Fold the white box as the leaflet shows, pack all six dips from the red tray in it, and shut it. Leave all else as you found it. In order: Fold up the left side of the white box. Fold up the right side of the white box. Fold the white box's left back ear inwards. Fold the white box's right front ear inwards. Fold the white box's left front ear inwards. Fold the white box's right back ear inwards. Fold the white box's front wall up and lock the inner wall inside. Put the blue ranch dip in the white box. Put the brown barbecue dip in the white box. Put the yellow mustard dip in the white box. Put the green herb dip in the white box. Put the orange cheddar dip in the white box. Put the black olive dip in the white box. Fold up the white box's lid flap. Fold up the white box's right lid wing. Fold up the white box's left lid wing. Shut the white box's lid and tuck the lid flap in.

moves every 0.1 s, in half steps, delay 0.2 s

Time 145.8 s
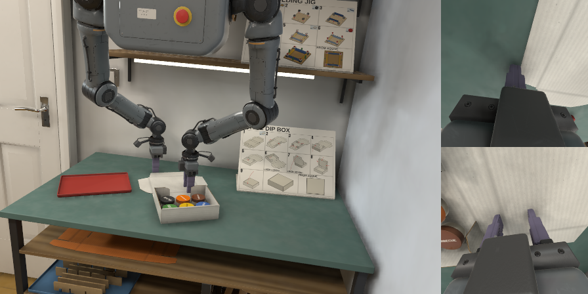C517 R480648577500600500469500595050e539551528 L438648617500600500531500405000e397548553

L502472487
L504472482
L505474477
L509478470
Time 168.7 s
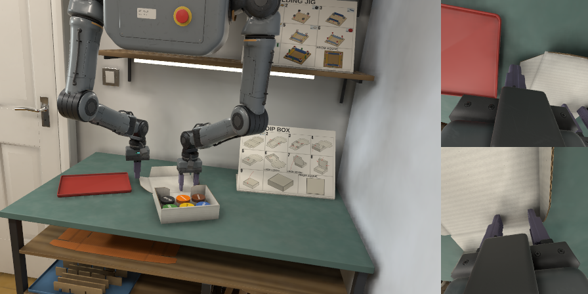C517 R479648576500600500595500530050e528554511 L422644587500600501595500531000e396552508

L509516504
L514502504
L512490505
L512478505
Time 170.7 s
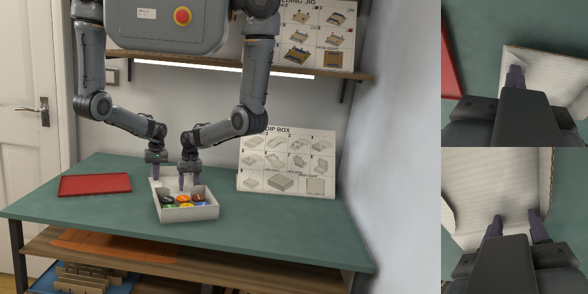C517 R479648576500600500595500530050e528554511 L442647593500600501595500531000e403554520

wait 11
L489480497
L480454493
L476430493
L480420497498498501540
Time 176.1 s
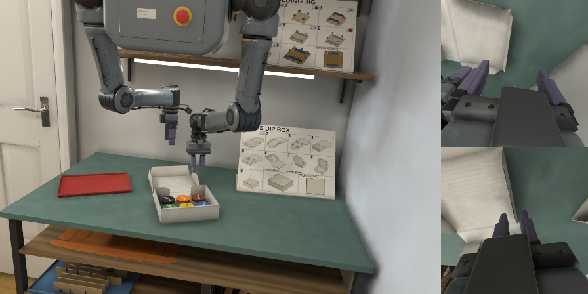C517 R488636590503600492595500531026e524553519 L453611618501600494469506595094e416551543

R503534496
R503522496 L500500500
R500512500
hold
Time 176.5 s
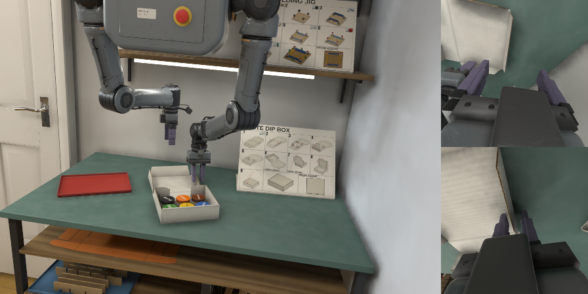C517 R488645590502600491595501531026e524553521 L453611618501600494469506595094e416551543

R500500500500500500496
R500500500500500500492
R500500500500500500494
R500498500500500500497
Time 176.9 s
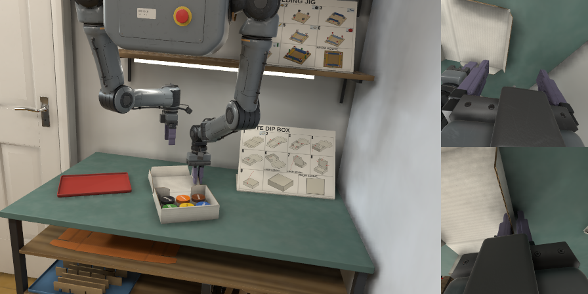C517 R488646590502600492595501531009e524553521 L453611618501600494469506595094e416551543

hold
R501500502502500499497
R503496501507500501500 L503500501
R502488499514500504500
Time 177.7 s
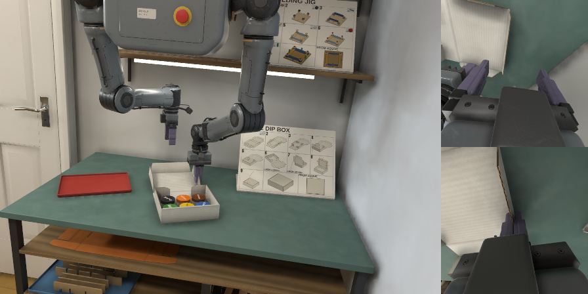C517 R488643589498600505595500531006e531554511 L453611618501600494469506595094e416551543

R505472488535500510500
R504472486536500512500 L500502500
R503474485536498512500e564482458 L500510500
R505476484534498511500 L502524499
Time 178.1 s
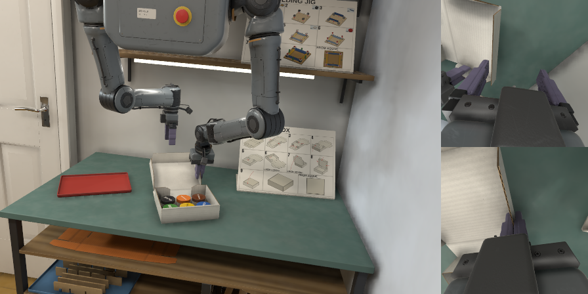C517 R489636587490594531595500531006e545552499 L453611618501600494469506595094e416551543

R506480485531500510500 L502556495
R505484488525500509500 L504580486e531500478
R502490492514500504500 L510558472
R501496497504500500524 L512518464
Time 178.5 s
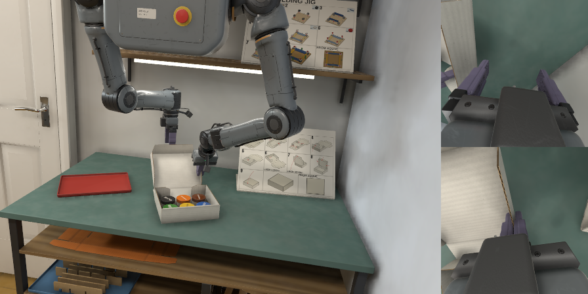C517 R490631584482582554595501531006e554548491 L453620617501600494469506595094e421551540

L507500476
L501500490
R501502502
hold
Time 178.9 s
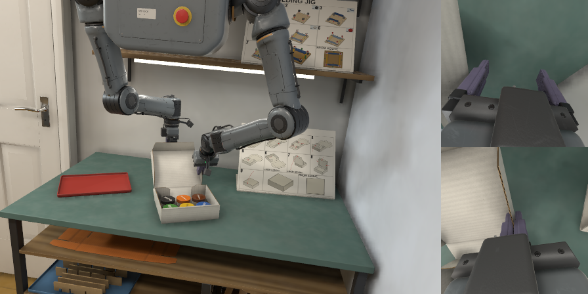C517 R490630583481580557595500531006e554548491 L455625612501600494469506595094e421552536

hold
hold
hold
R501498497
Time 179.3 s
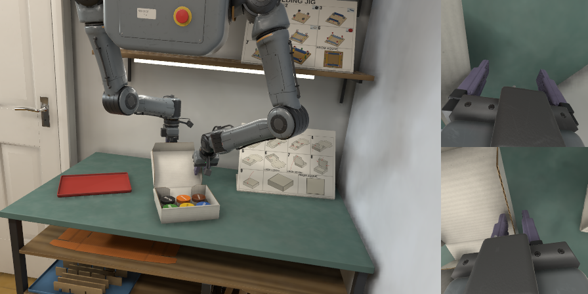C517 R490631583481580557595500531030e554548491 L455625612501600494469506595094e421552536

R502488492
R506476483
R511466474
R510458465500500500491
R508460441497500499500
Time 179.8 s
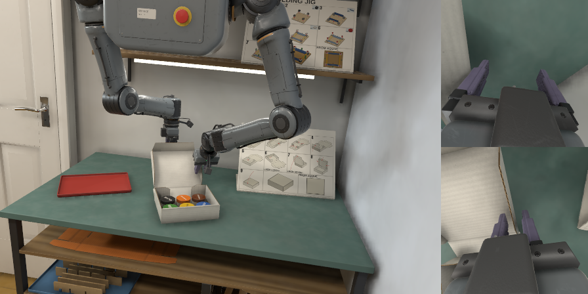C517 R491626580481580557595500531030e557546487 L455624612501600494469506595094e421552536

R507468418496500500500 L501498497
R505486406495500498500 L506486485
R500504400494500497491 L510472472
R494512398492500498500 L511464462
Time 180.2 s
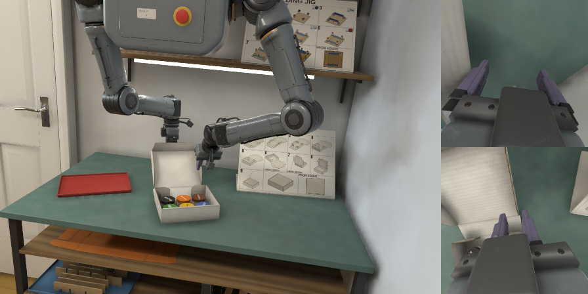C517 R493619563481582555595500532021e563540477 L456623611502600494469506595094e420552535

R495514400492500498494e507476462 L512462455
R500514400492500498500 L515464453
R500514400491500496497 L517468452
R497514399491500496500 L517472452
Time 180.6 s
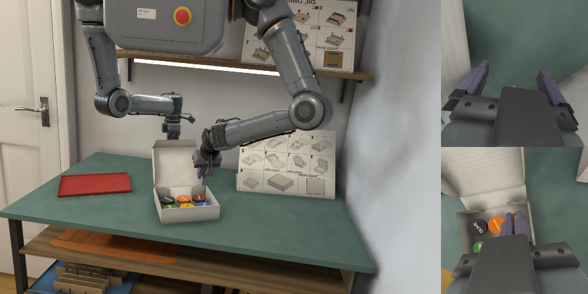C517 R492621544483585550595501532006e565534467 L458615603501600495469506595094e412553531

R497512399492500498500 L515474453
R497512399492500498500 L517478452
R498512401494500497500 L516482450500500500500
R498512410494500497500 L515486453
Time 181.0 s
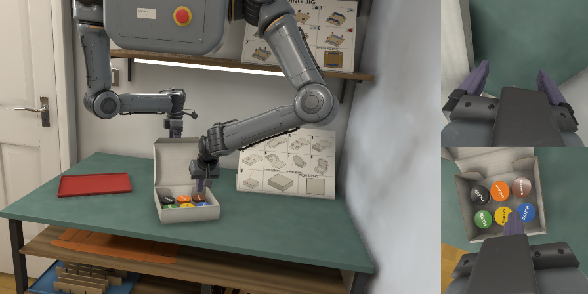C517 R492624521485588544595501532000e564529459 L462609592501600495469506595094e405554529

R498508426494500497500 L514488456
R497504458 L515490460
R499502487 L512494464
L507496480
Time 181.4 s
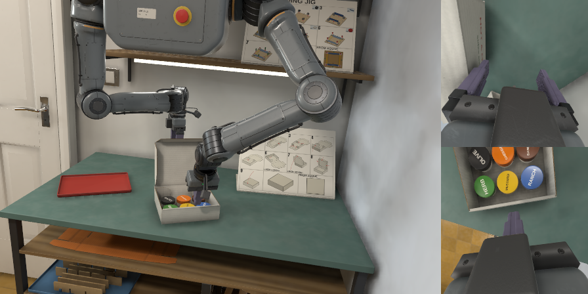C517 R491626503487591540595500532000e562525453 L465606581501600495469505595094e400554529

L503498494
hold
hold
R497526506 L506518485
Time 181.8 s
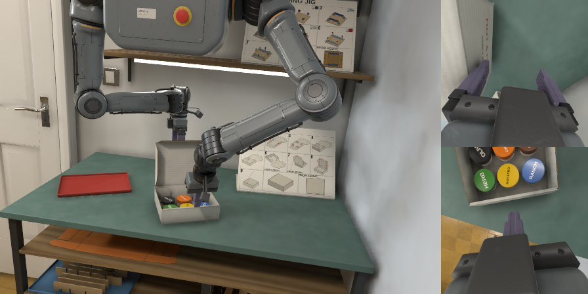C517 R491626502487591540595500532000e562525453 L466605578501600495469505595094e398554528

R496554514e485530522 L509538475
R495566516 L507564476
R494566519498500501500 L506580485
R492546523 L503576489
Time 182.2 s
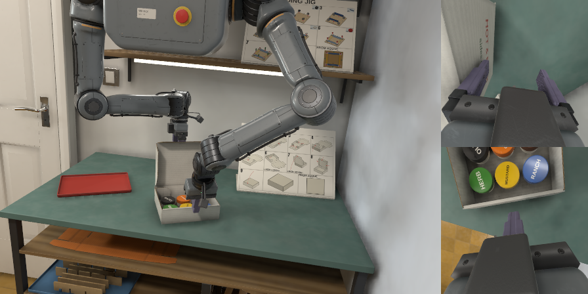C517 R491636505487590540595500532000e559530457 L468614574501600494469506595094e402554522

R491522525 L502560492
R494506515 L505536484
R498500505 L510516472
L509506470
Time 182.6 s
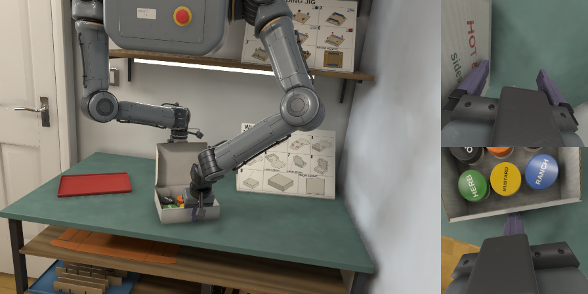C517 R489642509486591540595500532000e556534460 L469627571501600494469506595094e411553513

L508500473
L509498475
L510496472
L509494470
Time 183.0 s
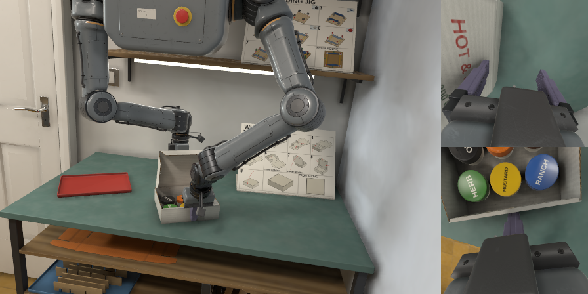C517 R489642509486591539595501532000e556534460 L471627564501600495469505595093e410553510

R499500503 L510494472
L506496483
L503498494
hold
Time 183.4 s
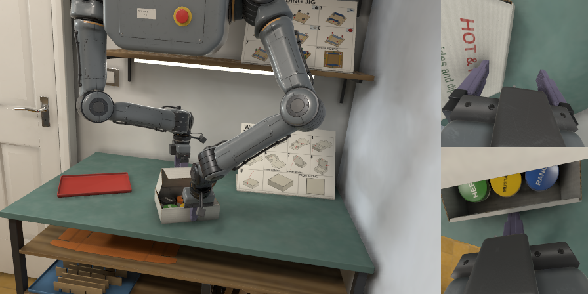C517 R489643509486591539595501532000e556534460 L472626560501600495469505595094e409553509

hold
L505498484
L510494469
L513496461
L512500464
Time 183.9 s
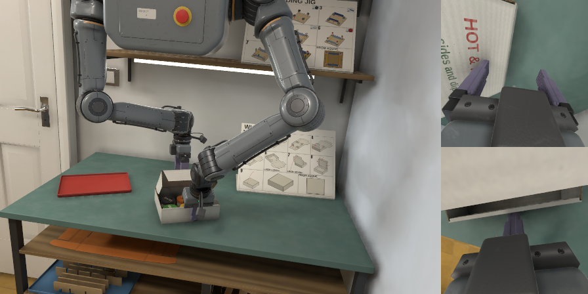C517 R489642509486591539595500532000e556534460 L473626557501600495469505595094e408553509

L510504469
R501498497 L507508476e497498490
R506488485 L505512484
R508476473 L502514492
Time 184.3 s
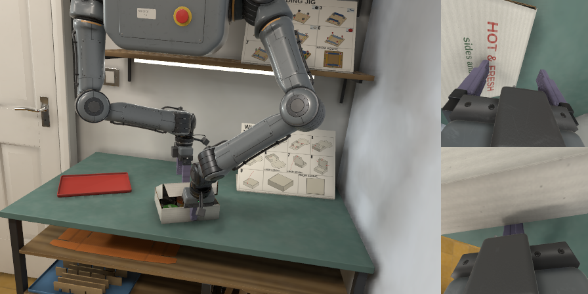C517 R489642509486591540595500532000e556534460 L476626550501600495469506595094e407553507

R508458473 L504510495
R505448488 L503506496
R496464514 L500504500
R490486528
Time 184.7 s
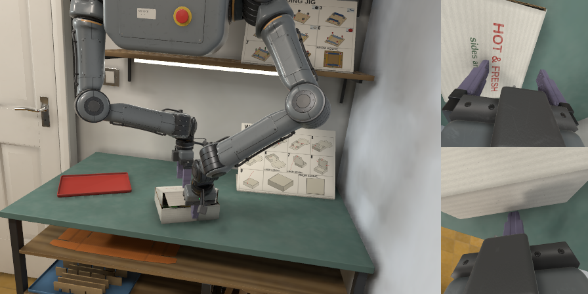C517 R491634505486591540595501532000e560529456 L476628548501600495469506595094e408552505

R489498534
R490500528
R491502525
R492504523
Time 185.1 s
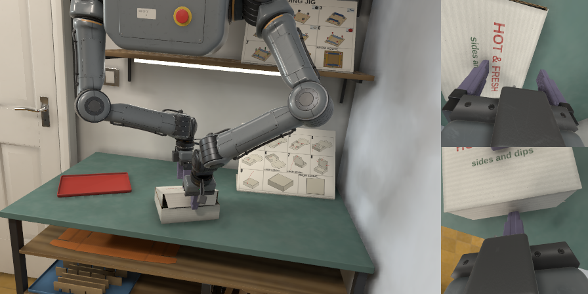C517 R489632510486591540595500532000e559531457 L476629548502600495469506595094e408552505

R495506512 L500504500
R500506500 L499508498
R503506496 L500510496
R503506494 L501508497
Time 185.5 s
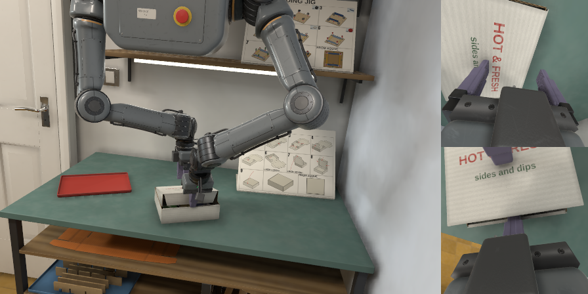C517 R488633513486591540595500532000e557533458 L476629548501600495469506595094e409552504

R506500483 L502506499
R510492469
R514482458 L501504497
R514476456 L499508498
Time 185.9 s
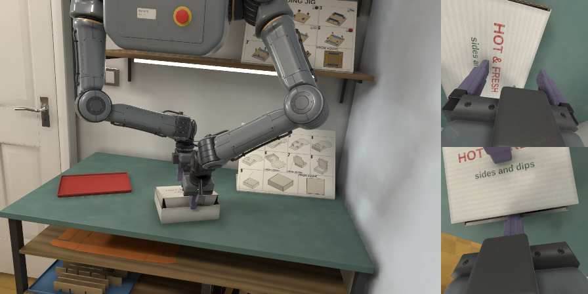C517 R489633510486591540595501532000e559531457 L477631548501600494469506595094e410552503

R512468464 L501512497
R506460478 L501514497
R503460489e515484494 L500514500
R502468495 L500512500
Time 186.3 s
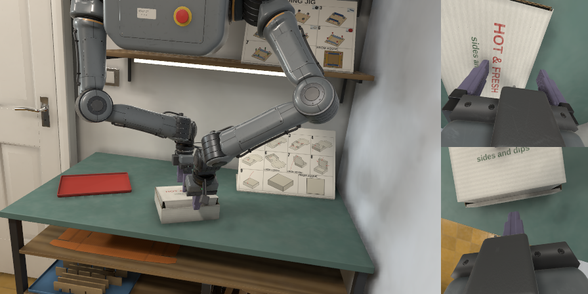C517 R492626502486591540595501532000e563525453 L477633547501600494469506595094e411551501

R502482499 L500508500
L500506500
L498506501
hold
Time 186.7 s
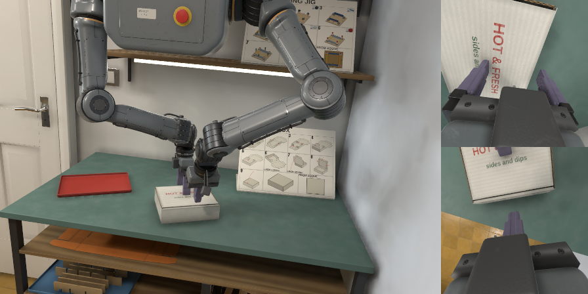C517 R492621501486591540595501532000e565523453 L477635547502600494469506595094e412551501

L500502500
hold
hold
R501496497500500500540 L499482503
R501490497500500500540 L498462505
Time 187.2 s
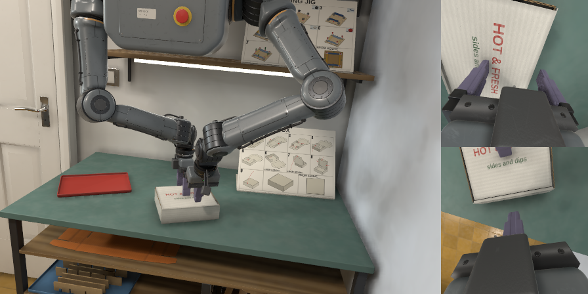C517 R492621501486591540595500532000e565523453 L477636547502600494469506595094e413551500

R501488497500500500540 L496444509
R501488497500500500540 L497434511
R501488497500500500540 L498440508
R501490497500500500540 L498454505
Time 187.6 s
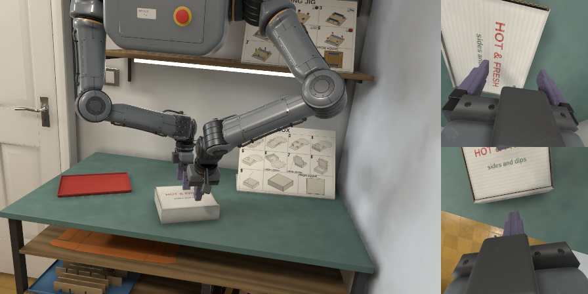C517 R492619501486591540595501532008e565522452 L476624549502600495469505595094e406553508

R501494497500500500528 L499476503
hold
hold
hold
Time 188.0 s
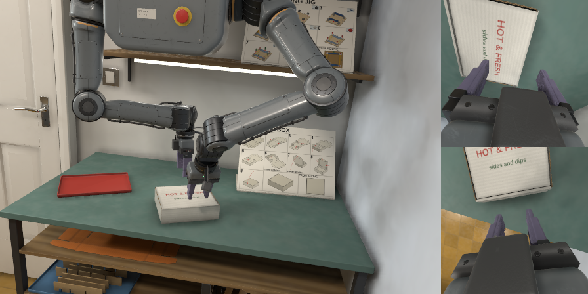C517 R492617500486591540595501532050e566521452 L476618550502600495469505595094e402554517

hold
hold
hold
hold
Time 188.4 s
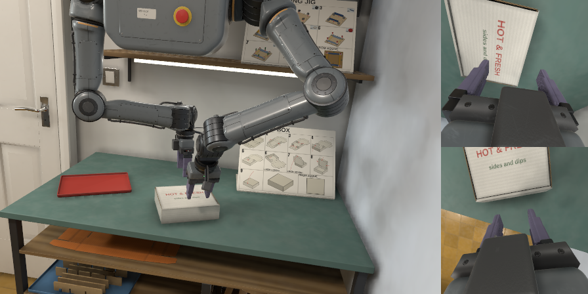C517 R492617500486591540595501532050e566521452 L476618549501600495469506595094e402554517

hold
hold
hold
hold
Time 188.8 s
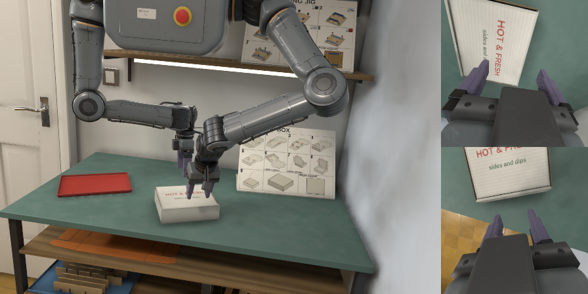C517 R492617500486591540595501532050e566521452 L476618549501600495469506595094e402554517

done
